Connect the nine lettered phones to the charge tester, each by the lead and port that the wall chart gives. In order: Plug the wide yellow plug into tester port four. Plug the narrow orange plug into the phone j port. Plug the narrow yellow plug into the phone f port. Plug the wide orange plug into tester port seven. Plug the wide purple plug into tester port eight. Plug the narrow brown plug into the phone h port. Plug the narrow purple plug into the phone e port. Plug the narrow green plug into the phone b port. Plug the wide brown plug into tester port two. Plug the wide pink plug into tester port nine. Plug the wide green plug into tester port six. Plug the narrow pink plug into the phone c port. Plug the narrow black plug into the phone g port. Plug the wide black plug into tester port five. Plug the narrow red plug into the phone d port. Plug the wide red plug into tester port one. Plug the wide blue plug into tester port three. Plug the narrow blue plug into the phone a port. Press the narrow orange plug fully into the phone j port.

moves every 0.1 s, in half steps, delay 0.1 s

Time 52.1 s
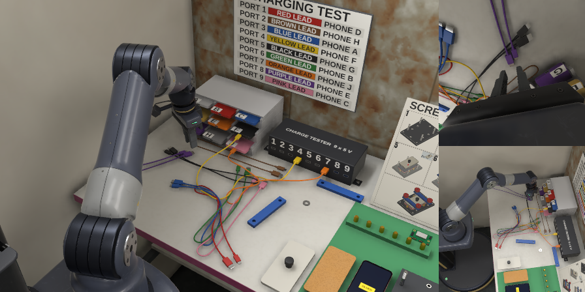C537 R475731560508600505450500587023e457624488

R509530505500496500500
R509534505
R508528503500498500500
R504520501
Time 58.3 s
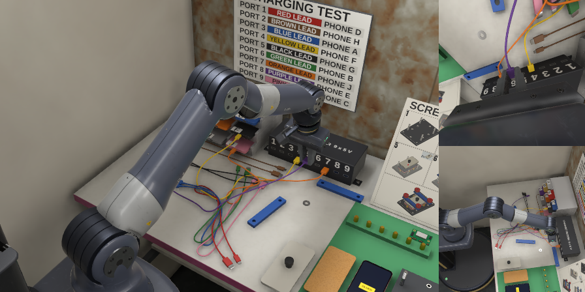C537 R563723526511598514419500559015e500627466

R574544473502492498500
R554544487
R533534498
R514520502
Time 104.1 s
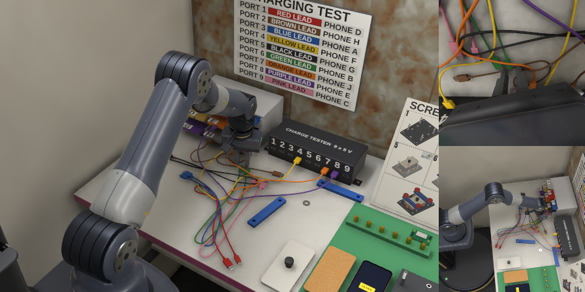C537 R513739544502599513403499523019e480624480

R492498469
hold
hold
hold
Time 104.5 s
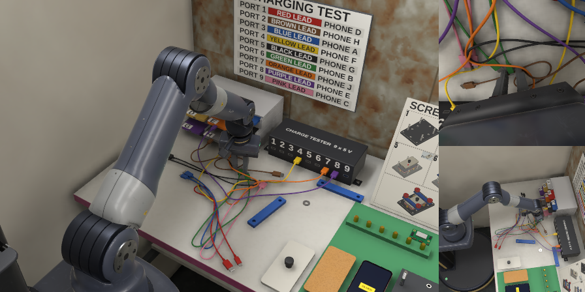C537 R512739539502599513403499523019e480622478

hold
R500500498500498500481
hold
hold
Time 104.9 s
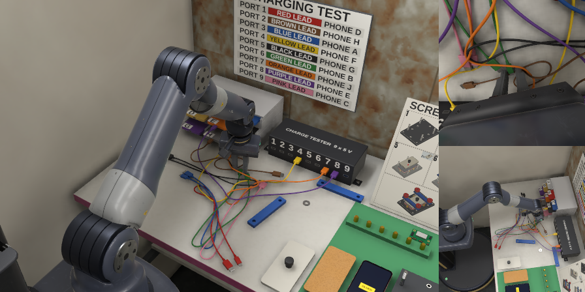C537 R512740539502599513403499522012e480622478

hold
hold
R498494498
R500490500
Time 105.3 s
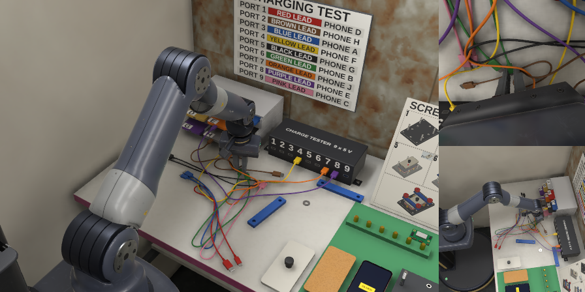C537 R512739539502599513403499522011e480622478

R502492512
R503494525
R504496531
R504498529
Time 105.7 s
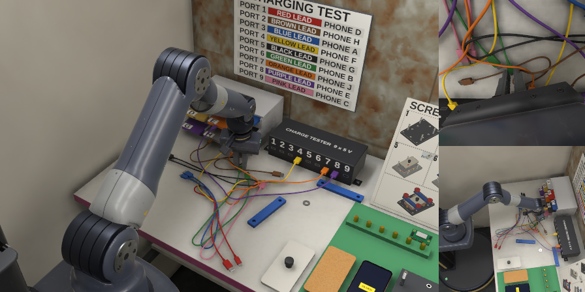C537 R512738543502599513402499522011e480624480

R502500516
R501498504
hold
R500498498
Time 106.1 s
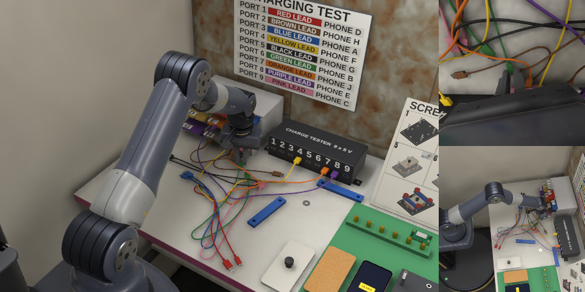C537 R513738547502599513402499522011e480626481

hold
hold
R500504498
R500508498
R500506498
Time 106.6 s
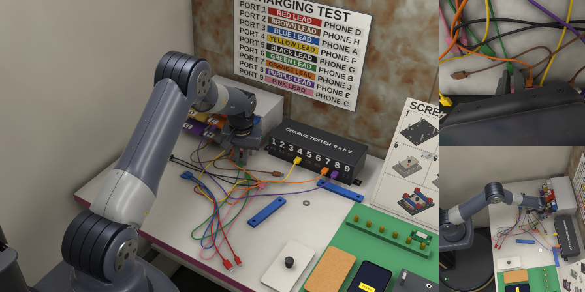C537 R513739547502599513402499522011e480626482

R500500498500502500510
hold
hold
hold
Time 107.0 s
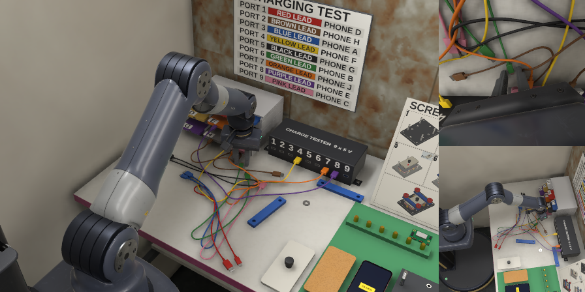C537 R513740547502599513403499523021e480626482

R499498496
R496498487
R495496479
R496496483
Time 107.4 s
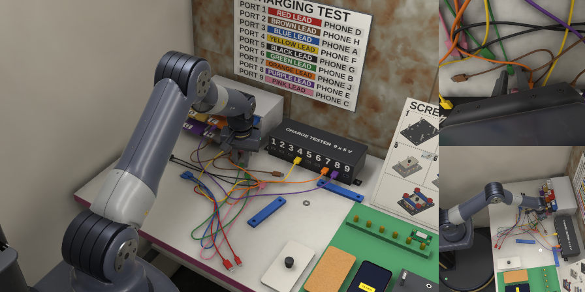C537 R512739544502599513403499523021e480625481

hold
hold
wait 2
R502498498
R502500498
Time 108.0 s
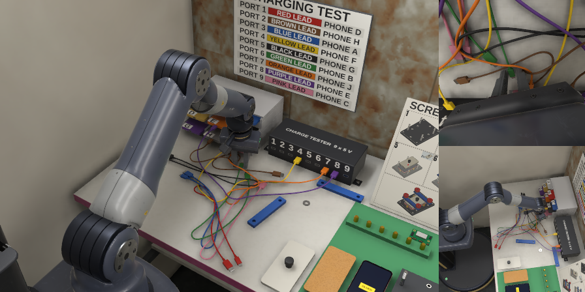C537 R512739544502599513403499523021e480624480

R502504498
R500508498
hold
hold
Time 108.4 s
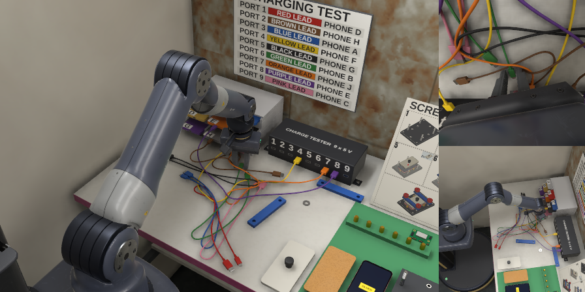C537 R512740544502599513403499523021e480625481

hold
R500504498500500498479
hold
hold
hold
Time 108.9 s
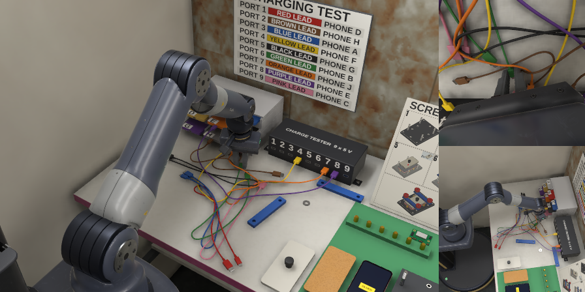C537 R512740544503599513403499523011e480625481

hold
hold
R506486503
R509466507
R501436506
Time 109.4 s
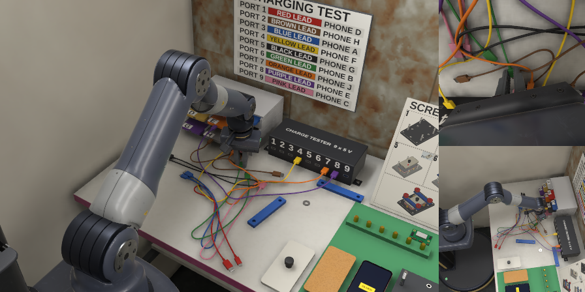C537 R513737545503599513403500523011e480624480

R489416505500504500500
R470420526500514500500
R455440553500524500500
R445454569500530500500
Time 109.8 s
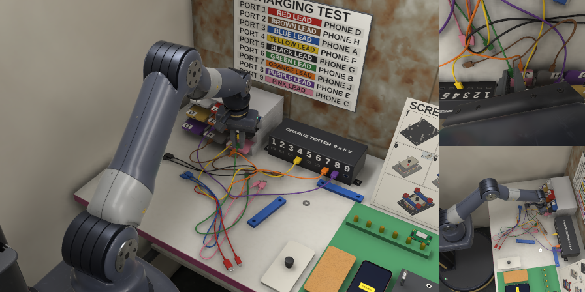C537 R507721552504599513405500533011e474618478

R442462573502534500500
R442470573502532500500
R447478568502526498500
R465498552502516500500
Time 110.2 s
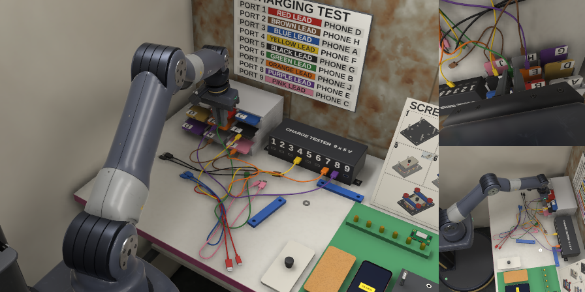C537 R495715568508599512416500554011e466624486

R488514531502506500500
R498514514
hold
hold
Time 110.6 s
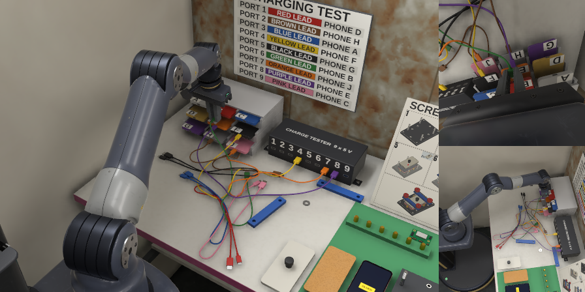C537 R493717573508599512417500556011e465628489

hold
hold
R502498500
R502496502
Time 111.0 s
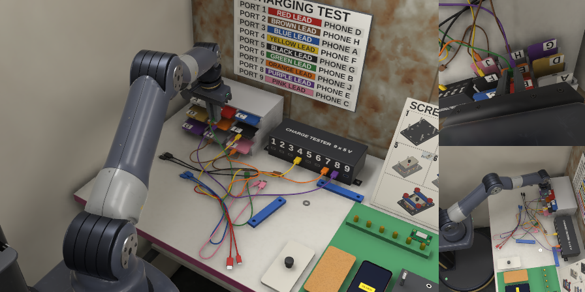C537 R493717573508599512417500556011e466629489

R503496504498500502500
R505496505
R507498507500500500500
R507498507
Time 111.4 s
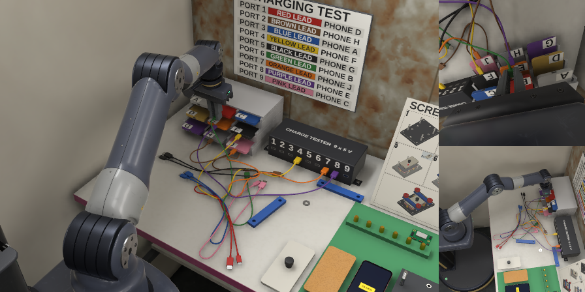C537 R494716574507599511417500556011e466631491

R507500507
R507500507
R507500509
R505500509
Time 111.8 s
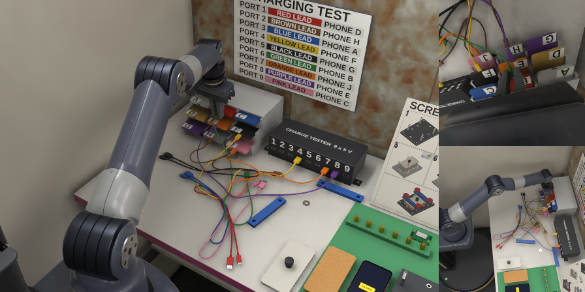C537 R495716576507599511417500556011e467634492

R507500509
R509500511
R511500511
R509500509
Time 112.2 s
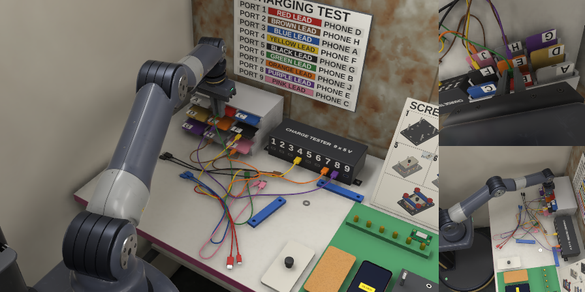C537 R496716578507599510417500555011e468637493

R511500509
R511500508
R507500505
R506500501
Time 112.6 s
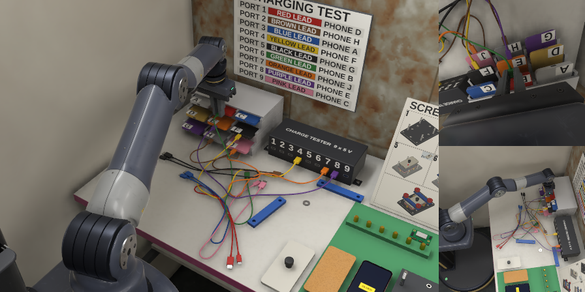C537 R496716578506599510417500555011e468638493

R504500497
hold
hold
hold
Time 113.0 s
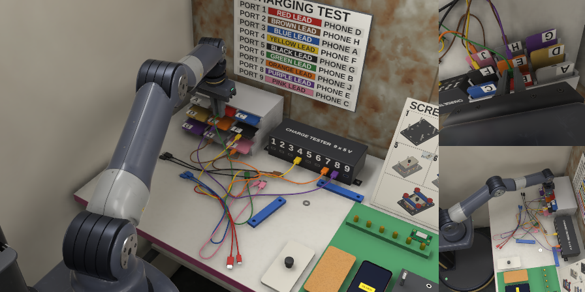C537 R496716578507599511417500555011e468636493

R500498498500500500500
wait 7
R500498498500500500510
R500498498500500500505
hold
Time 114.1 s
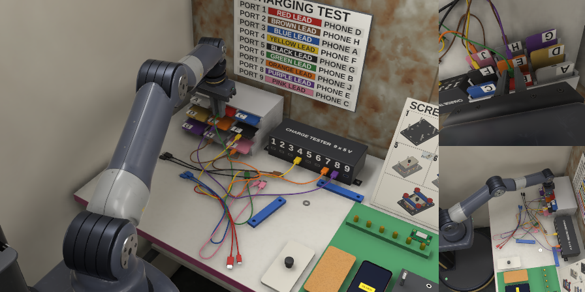C537 R496716578507599511417500555019e467636493

hold
R501496496
R503482494
R507464493502504500500
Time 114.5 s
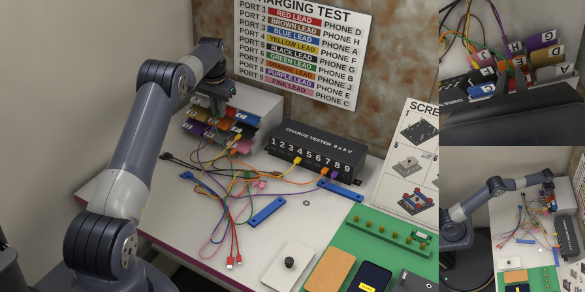C537 R496715577507599511417500555016e467635492

R523458475502518498500
R545460451503532496507
R561478437504546497500
R565500432504556497500
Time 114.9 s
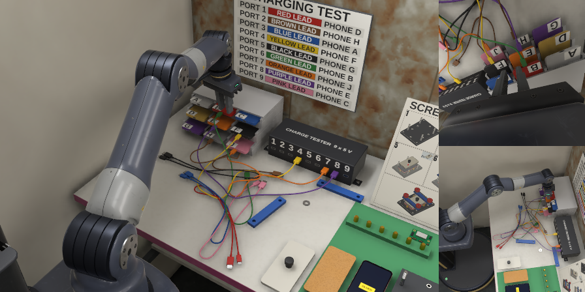C537 R505708569511599511432500573023e470625486

R565514434503560494500
R563516436503560494500
R559518437503560494500
R559518437503560492500
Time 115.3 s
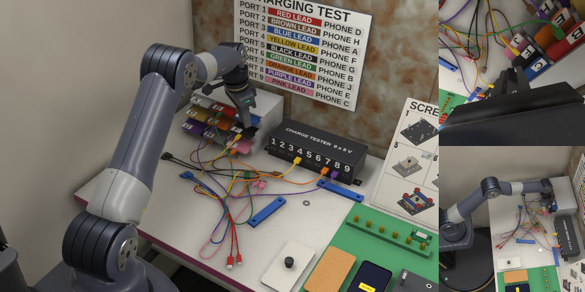C537 R519712555519598506471500596023e474620480

R561522435501560492500
R561524433501560494500
R559532435499554494500
R555540437499548494500
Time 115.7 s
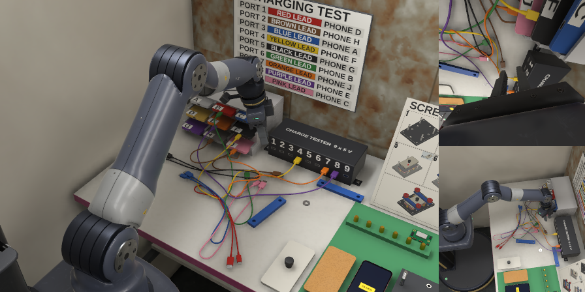C537 R532718541524597496515500599023e480621478

R540542455499532496500
R521536475500516498500
R507522491
hold
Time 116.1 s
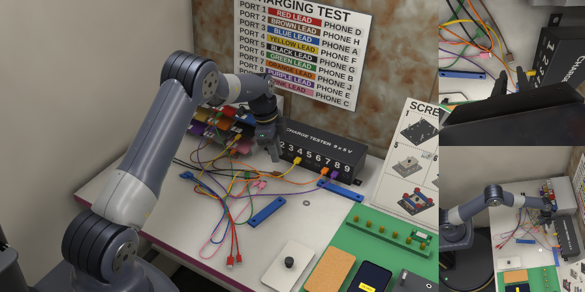C537 R538726534525596492531500595023e484624478

R500498498
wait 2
R498516502501500506500
R496534503502500512500
R496542501504498513500
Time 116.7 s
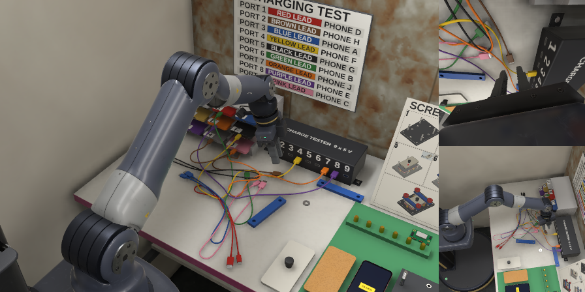C537 R538728535522597493531500595023e486627479

R498540502505498511500
R498536502503500508500
R498530502503500506500
R498520500
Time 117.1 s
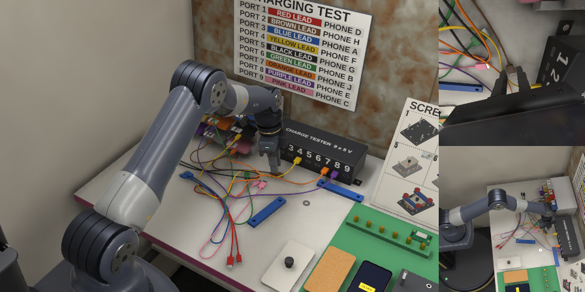C537 R537737536515599495530500595023e489632480

R500514498
R500510498
hold
hold
